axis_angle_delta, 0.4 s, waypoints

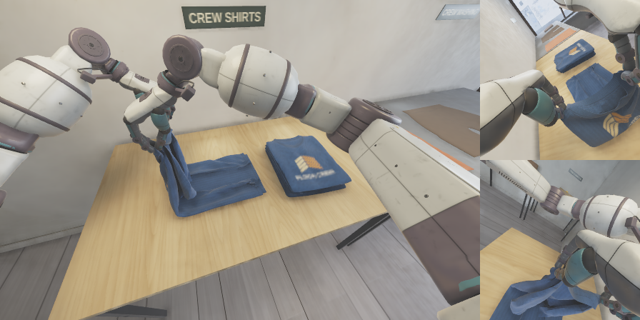R 603 207 286, -2 10 -100, -12 99 10, 0, tips 22 53 151, 30 71 155, 6 67 153. L 778 239 268, 0 1 -100, -23 97 0, 0, tips 22 -55 150, 31 -66 154, 6 -67 153. Base. Head -5 45. Camera 219 -7 589, 70 -6 -71, -9 -100 0

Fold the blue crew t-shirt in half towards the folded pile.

right position: 1.0 -1.3 -0.9; rotation: 1.00 -0.05 0.02 1.5; thumb: 0.2 1.7 -0.7; index: -0.1 -1.6 -0.6; middle: 0.0 -0.5 -0.2
left position: 0.7 -1.1 -0.9; rotation: 0.95 0.21 0.25 1.6; thumb: 0.2 -1.6 -0.7; index: -0.2 1.4 -0.6; middle: 0.0 0.5 -0.2
base: 0.0 0.0 0.0
